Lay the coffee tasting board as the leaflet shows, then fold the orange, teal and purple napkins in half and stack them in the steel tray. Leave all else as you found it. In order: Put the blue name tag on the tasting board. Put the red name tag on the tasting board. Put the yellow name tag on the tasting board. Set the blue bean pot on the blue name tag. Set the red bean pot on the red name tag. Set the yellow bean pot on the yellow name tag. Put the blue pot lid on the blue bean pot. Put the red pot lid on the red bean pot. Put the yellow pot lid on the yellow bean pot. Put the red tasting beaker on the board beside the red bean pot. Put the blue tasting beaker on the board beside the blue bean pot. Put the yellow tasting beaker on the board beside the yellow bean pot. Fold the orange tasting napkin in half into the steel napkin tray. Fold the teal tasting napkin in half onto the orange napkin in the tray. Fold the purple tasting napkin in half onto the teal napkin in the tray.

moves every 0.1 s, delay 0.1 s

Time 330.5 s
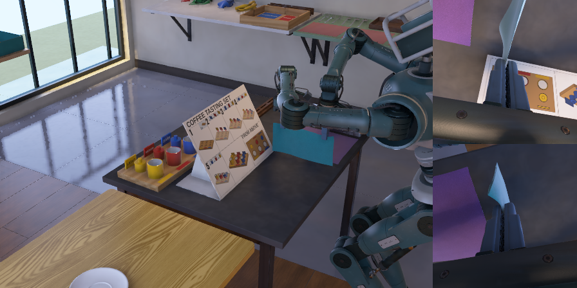C528 R600714677501600500448501415002e633641741 L565715701500600500448500415002e562667626

B502463501
B502462501
B502461500
B502461500
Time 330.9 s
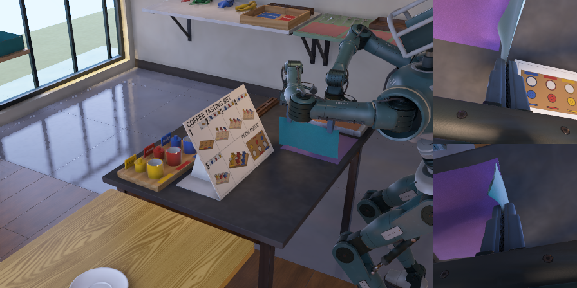C528 R608714691500600500448501414002e640641754 L573715715500600500448500415002e570667640

B502461500
B502461501
B502462501
B502464500
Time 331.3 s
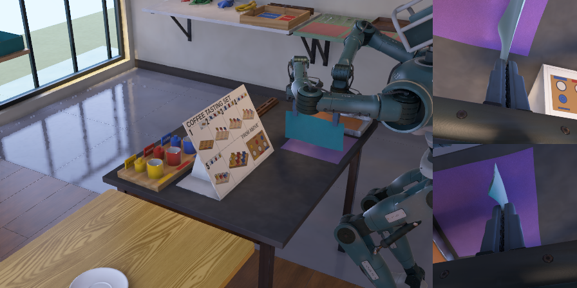C528 R615714704500600500448501414002e648641769 L580715728500600500448500415002e578667654

B501465500
B501467500
B501470501
B502473500
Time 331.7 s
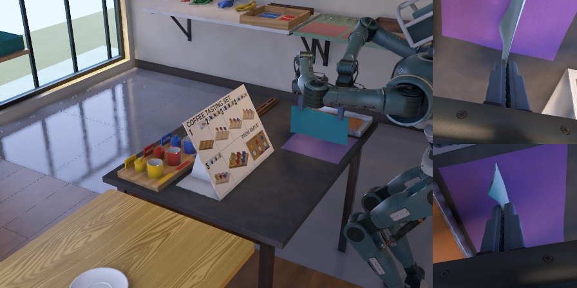C528 R622714717500600500448501414002e656641782 L587715741500600500448500415002e585667667

B502475500
B501478500
B501481501
B501485500
